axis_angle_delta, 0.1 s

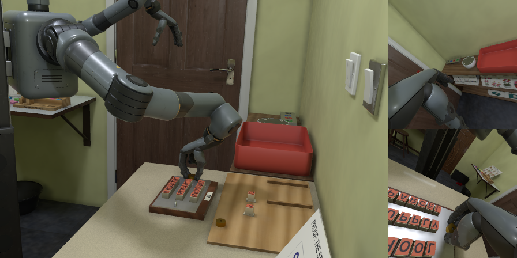R 408 -345 39, 0 -1 -100, -37 93 -1, 20, tips 17 28 123, 25 63 125, 6 66 125, -13 40 67. L 588 148 414, 0 0 -100, -100 0 0, 96, tips 17 13 122, 29 -106 123, 6 -107 125, -18 -107 121. Camera -250 -1318 506, 54 80 -26, 83 -55 5

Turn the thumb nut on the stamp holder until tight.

right position: 0.0 0.1 0.0; rotation: -0.01 -0.04 -1.00 11.5; gripper: 0.5; thumb: 0.0 0.2 0.0; index: 0.0 0.0 -0.1; middle: 0.0 -0.1 0.0; ring: 0.0 0.0 0.0
left position: 0.0 0.0 0.0
